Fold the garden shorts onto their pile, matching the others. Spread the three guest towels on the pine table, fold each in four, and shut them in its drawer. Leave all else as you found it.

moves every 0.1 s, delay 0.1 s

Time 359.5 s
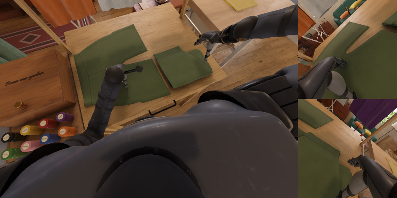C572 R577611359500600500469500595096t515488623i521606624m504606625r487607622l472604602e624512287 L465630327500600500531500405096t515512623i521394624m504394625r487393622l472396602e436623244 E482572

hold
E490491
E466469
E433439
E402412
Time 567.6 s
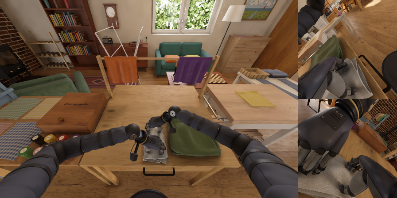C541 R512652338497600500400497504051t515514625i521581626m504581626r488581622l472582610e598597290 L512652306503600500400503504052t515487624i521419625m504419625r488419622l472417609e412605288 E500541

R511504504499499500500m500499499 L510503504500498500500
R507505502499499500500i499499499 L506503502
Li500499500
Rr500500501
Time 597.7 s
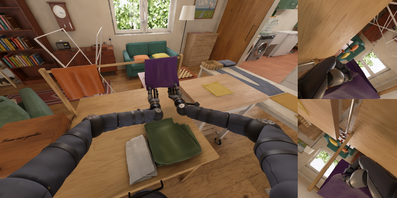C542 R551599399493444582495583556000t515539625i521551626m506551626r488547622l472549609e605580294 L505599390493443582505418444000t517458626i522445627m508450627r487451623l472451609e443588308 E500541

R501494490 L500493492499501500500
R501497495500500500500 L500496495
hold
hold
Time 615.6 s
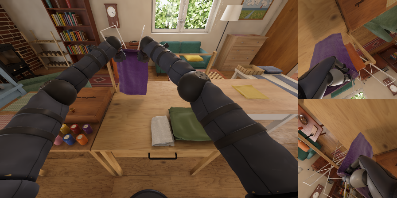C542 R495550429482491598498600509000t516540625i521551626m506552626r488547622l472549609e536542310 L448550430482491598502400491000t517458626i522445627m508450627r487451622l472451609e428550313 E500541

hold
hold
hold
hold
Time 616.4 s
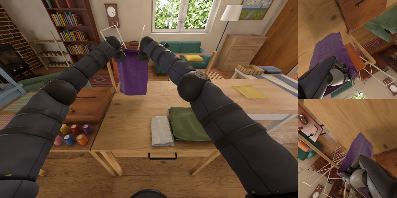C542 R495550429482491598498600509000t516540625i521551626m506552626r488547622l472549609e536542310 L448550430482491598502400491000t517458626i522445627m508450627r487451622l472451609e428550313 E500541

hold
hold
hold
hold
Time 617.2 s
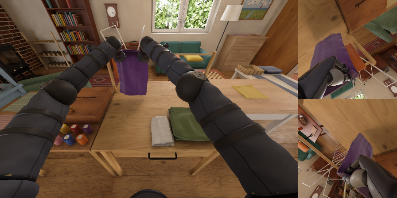C542 R496551429482494598499600506000t516540625i521551626m506552626r488547622l472549609e532541309 L448552430482493598501400493000t517458626i522445627m508450627r487451622l472451609e428550313 E500541

R499508498497500500500 L499514499497499499500
R501510498497500500500 L500514499497500499500
R502511498497500500500 L501514498497500500500
R501512496496500499500 L500515495496500500500
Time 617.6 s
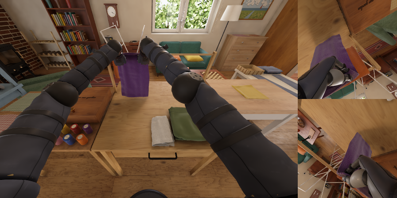C542 R495556429482498598499600502000t515540625i521551626m506552626r488547622l472549609e532543309 L448559429482498598501400498000t517458626i522445627m508450627r487451622l472451609e428553313 E500541

R501512492495500499500 L499515492495500499500
R499510485495500499500 L499512485495500499500
R501508479496500499500e540503511 L500509479495500499500
R502508476496500500500 L500508477496500499500
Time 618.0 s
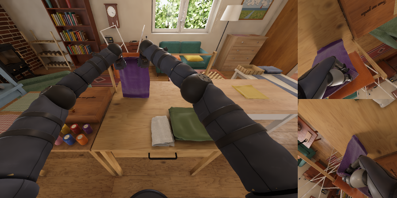C542 R495560424482505598501600496000t515540625i521551626m506552626r488548622l472549609e539545311 L448564424482504598500400504000t517458626i522445627m508450627r487451622l472451609e425555313 E500541

R501510473495500500500 L500509475496500499500
R500515465493500499500 L499514467494500498500
R500519458492500498500 L499519460492500498500
R501523458492500498500 L499524460491500499500
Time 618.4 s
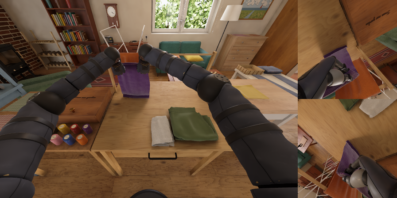C542 R495567410482513598502599487000t515540625i521551626m506552626r488548622l472549609e554546314 L448570412482513598498401512000t517458626i522445627m508450627r487451622l472451609e415559309 E500541

R501526462492501499500 L500526463491501499500
R501530465491501499500 L500529466491501498500e480510488
R500532466491501499500 L499532468492501498500
R499533467491501499500e511510499 L499533469492501499500
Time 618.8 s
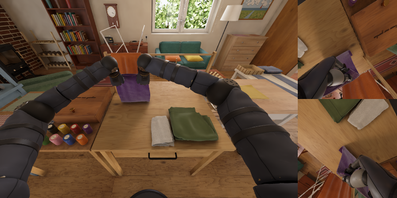C542 R495579394483525595504597475000t515540625i521551626m506552626r488548622l472549609e564550314 L447582396484525595496403525000t517458626i522445627m508450627r487451622l472451609e406564304 E500541

R500533467492502498500e509508499 L499533468491501498500
R500532467492502498500e506513499 L499532468491501498500
R500532466492501499500e506516499 L500531468492501499500
R500531467492501500500e506512499 L500530468493501499500
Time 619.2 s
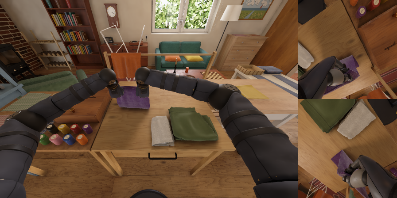C542 R495596378486538592506593463000t515540625i521551626m506552626r488547622l472549609e568557313 L447599380486538591495408538000t517458626i522445627m508450627r487451622l472451609e398572298 E500541

R501532467493501499500e505512499 L500531467493501499500
R501532466493501499500e505517498 L499532467493501499500
R500531466493502499500e502517498 L499531468493502499500
R500531467493502499500 L500530468493502499500
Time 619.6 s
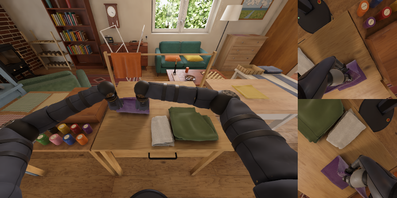C542 R495610363489547587506588453000t515540625i521551626m506552626r488547622l472549609e570563313 L447612366489547588495412547000t517458626i522445627m508450627r487451622l472451609e392577291 E500541

R500531468493502499500 L500530468493501499500
R500529469493501500500 L499529470493501499500
R500529470493501500500 L500528471493501499500
R501527472494502499500 L500526472493501499500
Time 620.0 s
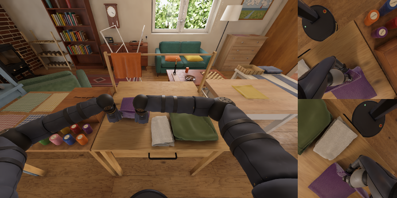C542 R495624349491556582506583444000t515540625i521551626m506552626r488547622l472549609e571571311 L447625353491556583494417555000t517458626i522445627m508450627r487451622l472451609e388581286 E500541

R501525473494502499500 L500525474494502499500
R500525474494501500500 L499524475494502499500
R500525476494501500500 L500523475494501499500
R500523477495502499500 L500522477494501499500
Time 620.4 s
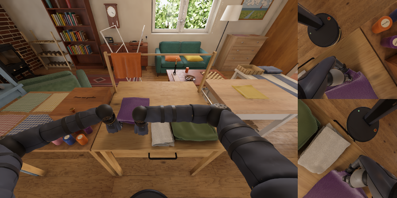C542 R495635337493563577505578437000t515540625i521551626m506552626r488547622l472549609e570578310 L447636341494563578495422563000t517458626i522445627m508450627r487451623l472451609e386584281 E500541

R500521479495502499500 L500520478495502500500
R500519481495501500500 L499518480495502500500
R500516482495501500500 L500516482495501499500
R500514483496501500500 L500513484496501499500
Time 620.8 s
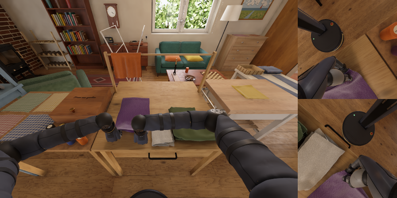C542 R495644328496569573504573431000t515540625i521551626m506552626r488547622l472549609e569583308 L447644333496568573496427568000t517458626i522445627m508450627r487451623l472451609e384586278 E500541

R500512485497501500500 L500512485497501500500
R500511487497501500500 L500510486497501500500
R500509489 L500508488497501500500
R500505493499500500500 L500504493
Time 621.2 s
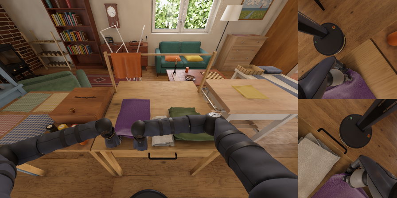C542 R495648323497571570503570429000t515540625i521551626m506552626r488547622l472549609e569586307 L447649327497571570497430571000t517458626i522445627m508450627r487451623l472451609e383587276 E500541

R500501498499500500500 L500501498
R501500500
hold
hold
hold
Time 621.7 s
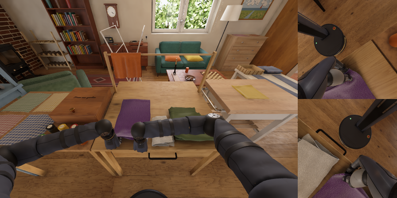C542 R495649322497572569504569428000t515540625i521551626m506552626r488547622l472549609e569587307 L447649326497572570497430572000t517458626i522445627m508450627r487451623l472451609e383588275 E500541

Rt504534482i498481491m499490494r500501500l499501500 Lt503461481i497520491m497511494r500500499l500499500
Rt502516492i500495497m498501497r499511501l498510501 Lt500482492i499507496m496499497r500493500l499493501
Rt500492499i500513501m498510498r499520500l498517501 Lt498508499i499490499m498484500r500482500l499481501
Rt500480500i499520499m499515499r500521500l500523500 Lt498519499i498483499m499483499r500480500l500479500
Rt500478501i499520499m500515500r501512499l502516499 Lt499524499i498483499m500485499r501486499
